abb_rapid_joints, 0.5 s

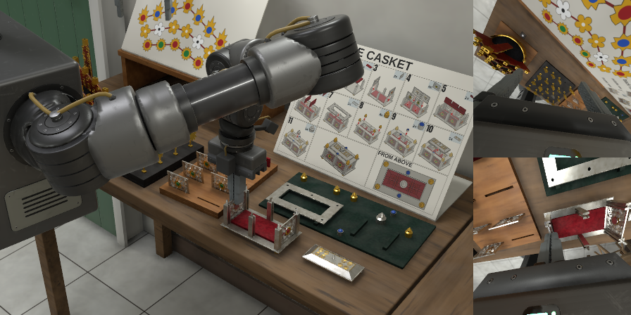R joints 107 24 -116 124 -66 3 -6, 429 -174 61, 0 0 -100, 23 -97 0, 1. L joints 143 26 -143 95 -62 44 -173, 535 318 288, 0 0 -100, 64 -77 0, 110. Torso joints 620. Base. Camera -223 -975 788, 54 66 -52, 78 -63 1
T_ROB_R: MoveAbsJ [107.3,24.1,-115.6,124.1,-66.4,3.1,-6.1], vmax, fine, tool0;
T_ROB_R: g_MoveTo 1.3;
T_ROB_L: MoveAbsJ [143.2,26.5,-143.2,95.5,-62.4,43.5,-172.7], vmax, fine, tool0;
T_ROB_L: g_MoveTo 110.0;
Set_torso [619.9];
Set_base [0.0,0.0,0.0];

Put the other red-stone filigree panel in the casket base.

T_ROB_R: MoveAbsJ [106.9,24.1,-115.7,124.0,-66.3,2.7,-6.3], vmax, fine, tool0;
T_ROB_R: g_MoveTo 16.3;
